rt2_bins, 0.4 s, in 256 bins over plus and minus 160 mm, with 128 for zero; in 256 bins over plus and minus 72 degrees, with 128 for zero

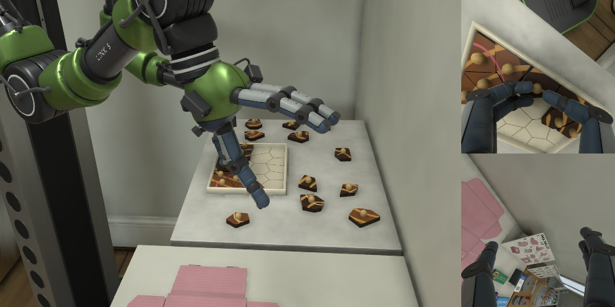R 775 -233 418, 85 -1 -53, 53 1 85, 126, tips 0 -75 146, 12 74 147, -12 74 147. L 293 285 31, 3 0 -100, -83 55 -3, 12, tips 0 15 129, 12 -15 131, -12 -13 131. Base. Camera 1006 -660 687, -52 71 -47, 82 57 -4

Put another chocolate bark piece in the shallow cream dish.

0 128 128 128 128 128 128 0 128 128 128 128 128 128 128 128 128 172 137 140 129 124 134 212 128 132 129 128 124 128 128 125 128 128 128 128
